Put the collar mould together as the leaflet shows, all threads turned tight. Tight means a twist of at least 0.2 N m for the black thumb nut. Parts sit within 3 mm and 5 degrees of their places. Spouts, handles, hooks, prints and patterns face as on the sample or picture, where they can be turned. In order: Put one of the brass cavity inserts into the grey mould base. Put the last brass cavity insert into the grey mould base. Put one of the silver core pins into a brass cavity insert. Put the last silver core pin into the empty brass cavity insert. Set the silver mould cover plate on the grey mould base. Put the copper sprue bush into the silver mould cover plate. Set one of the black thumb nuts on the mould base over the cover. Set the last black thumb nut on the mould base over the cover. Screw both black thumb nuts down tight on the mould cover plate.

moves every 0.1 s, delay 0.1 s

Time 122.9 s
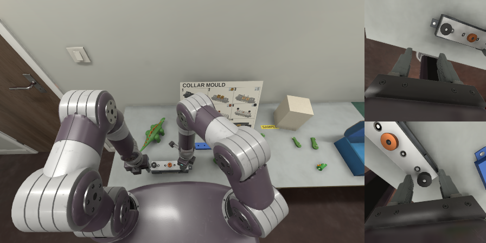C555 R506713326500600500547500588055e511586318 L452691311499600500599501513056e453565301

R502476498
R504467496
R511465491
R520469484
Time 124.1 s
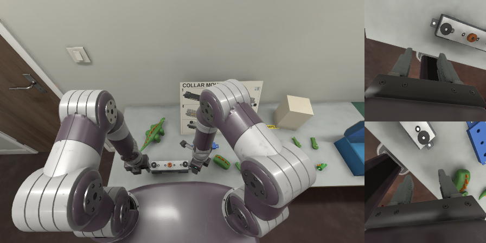C555 R520692316500600500547500588055e524565307 L452691311499600500599501513056e453565302

hold
hold
hold
hold
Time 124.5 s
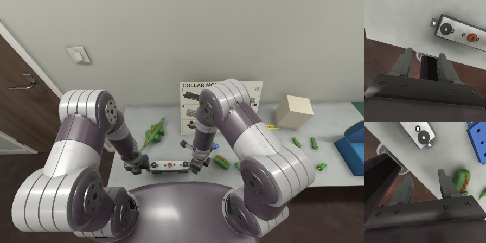C555 R520692316500600500547500588055e524565307 L452691311499600500599501513056e453565301

hold
hold
hold
hold
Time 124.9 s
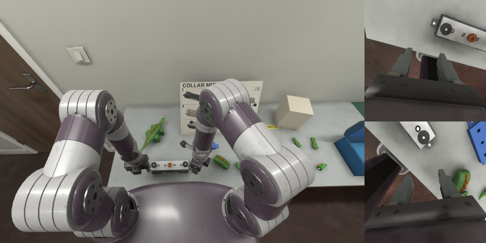C555 R520692316500600500547500588055e524565307 L452691311499600500599501513056e453565301

done
